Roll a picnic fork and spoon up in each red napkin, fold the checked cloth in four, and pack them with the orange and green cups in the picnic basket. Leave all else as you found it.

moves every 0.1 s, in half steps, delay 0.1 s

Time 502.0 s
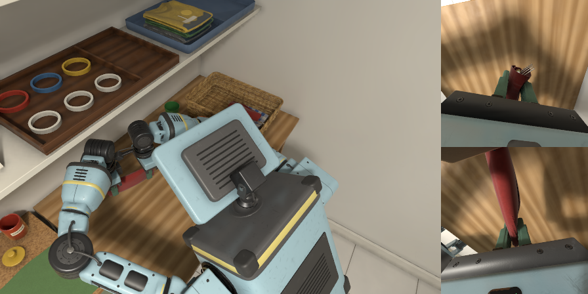C549 R446735417499600500442499582013e516700444 L419735398500600501442499581024e420692322

B501494491
B500493490
B500492489
B501491487
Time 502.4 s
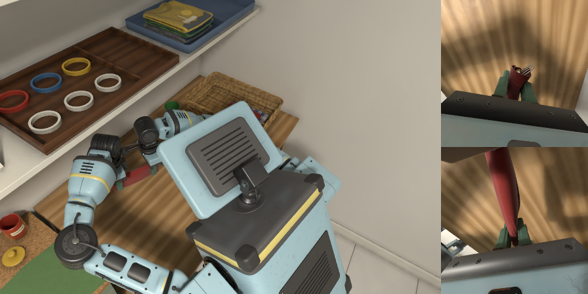C549 R450735422499600500445499583013e520700447 L422735404500600501444499583024e421692327

B501490486
B501490486
B500490486
B500490487
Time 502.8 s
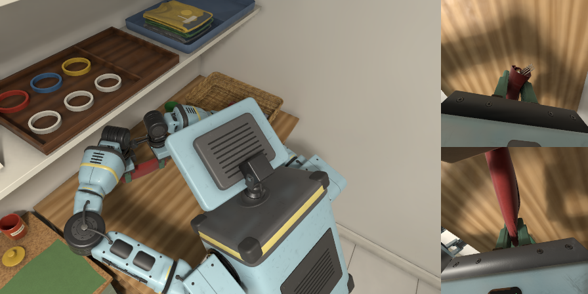C549 R457735430499600500448499585013e528700452 L428735413500600500448499585024e424692336

B501491488
B501492489
B500493489
B500494491
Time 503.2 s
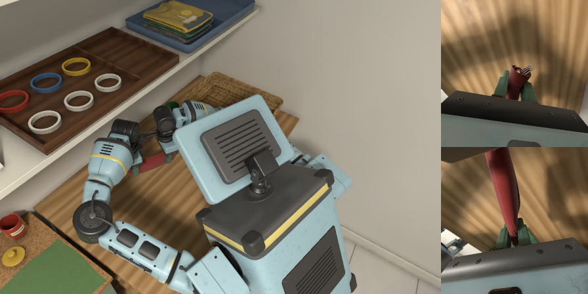C549 R463735437499600500451500587013e535700456 L434735420500600500451499587024e427692344

B500495494
B500497496
hold
B501497495
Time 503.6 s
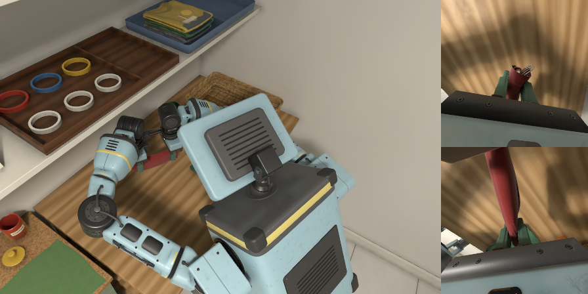C549 R466735440499600500453499588013e539700458 L437735424500600501452499588024e428692348

B501489485
B501481474
R507500508498500499500 B501476467
B501474464
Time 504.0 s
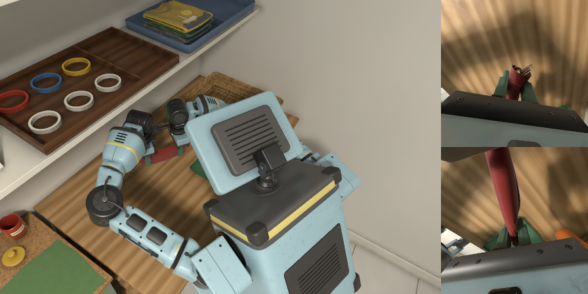C549 R475735449500600500458500591013e547700462 L445735435500600501457499590024e432692357

B501477468
B501484478
B501492490
B502496493
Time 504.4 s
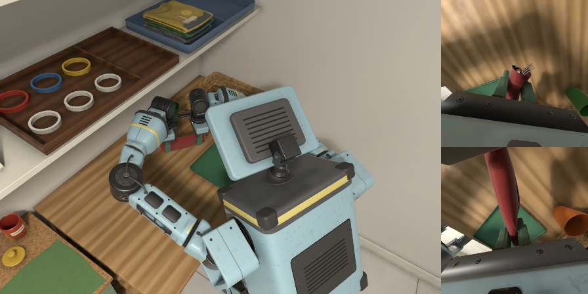C549 R492735463500600500466500594013e565700469 L460735451500600500465500594024e441692376

B506492485
B511485472
B516477461
B520471453
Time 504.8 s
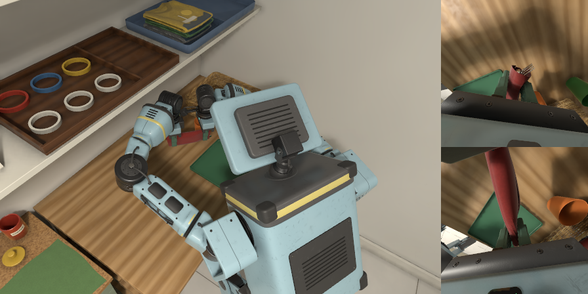C549 R500734472500600500471500596013e572700474 L468735462500600501471499596024e444692387

B522467447
B522466444
R501500498 B522465442
B521467445
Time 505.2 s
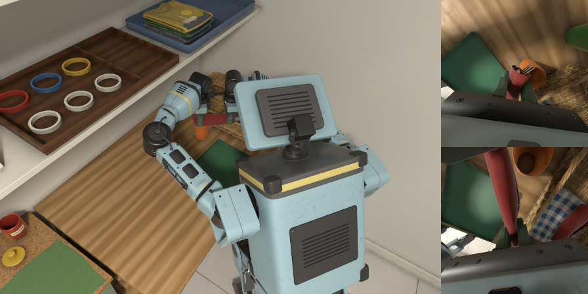C549 R528735499500600500488500599013e599700488 L495735495500600500487500599024e458692422

B519471451
B516475458
B513481468
B509488479
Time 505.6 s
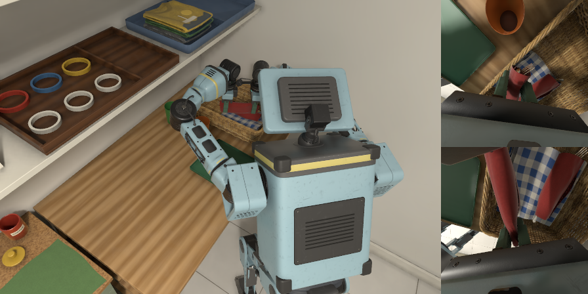C549 R556735517500600500502500600013e626700497 L523735518500600500501500600024e477692454

B503495491
hold
hold
hold
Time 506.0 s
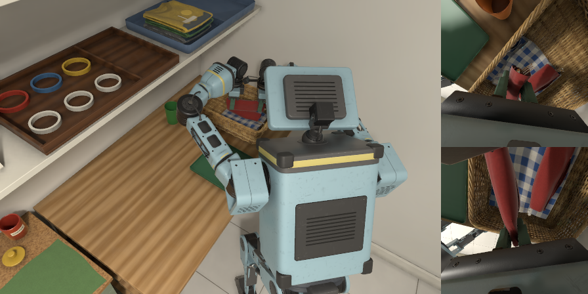C549 R561735520500600500505500600013e633700498 L527735521500600501504499600024e482692461

hold
hold
hold
hold
R500500500 L500500500
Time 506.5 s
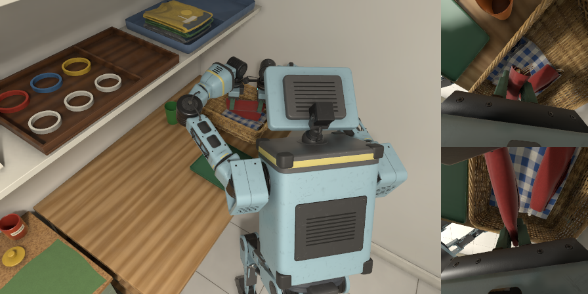C549 R561735520500600500505500600013e633700498 L527735521500600501504499600024e482692461

R498500499500502500500 L498500503500502500500
R496500499497506500500 L497500508497506500500
R491502498497510500500 L494500511497510500500
R491502498497512500500 L492502514497512500500
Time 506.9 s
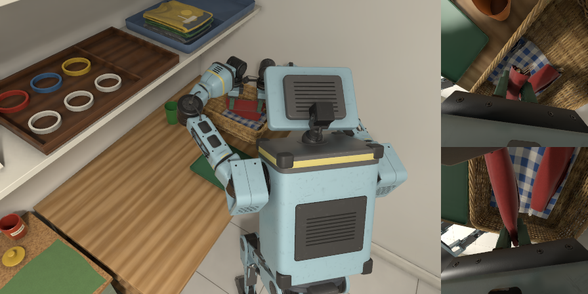C549 R561735520500600499508501600013e632700498 L527735522500600499507501600023e483692461

R490502497497514500500 L490502515497514500500
R490504497497514500500 L492504517496516502500
R488506496496514499500 L492506517496516502500
R488506496494516501500 L492506517496516502500
